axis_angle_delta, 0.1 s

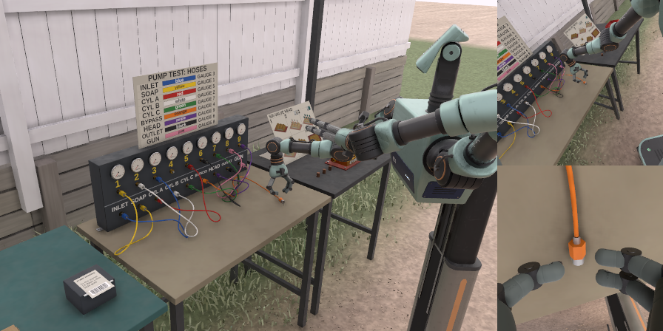R 461 -518 41, -17 19 -97, -88 -46 7, 28, tips 0 -23 129, 12 22 131, -12 22 131. L 353 98 553, 4 -94 -34, -91 11 -40, 126, tips 0 102 126, 12 -103 129, -12 -103 129. Base. Camera 614 1230 981, 0 -91 -42, -100 -2 3

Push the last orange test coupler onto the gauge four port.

right position: -0.4 0.5 -2.2; rotation: -0.40 -0.50 -0.77 0.7; gripper: 2.9; thumb: 0.0 0.1 0.0; index: 0.0 0.0 -0.1; middle: 0.0 0.0 0.0
left position: 0.0 0.0 0.0; rotation: -0.76 0.64 0.02 0.1; thumb: 0.0 0.0 0.0; index: 0.0 0.0 0.0; middle: 0.0 0.0 0.0
base: 0.0 0.0 0.0
